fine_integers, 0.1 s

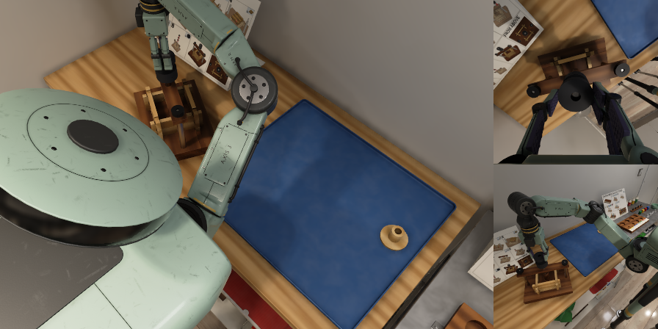R 539 419 277, 0 0 -100, -66 -75 0, 56. Base. Camera 54 -348 1046, 42 39 -82, 70 -71 2
53853,41877,27686,-29358,11037,-2,5574,0,0,0

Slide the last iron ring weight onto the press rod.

53783,41947,26186,-29356,11041,-1,4263,-22,-2,3
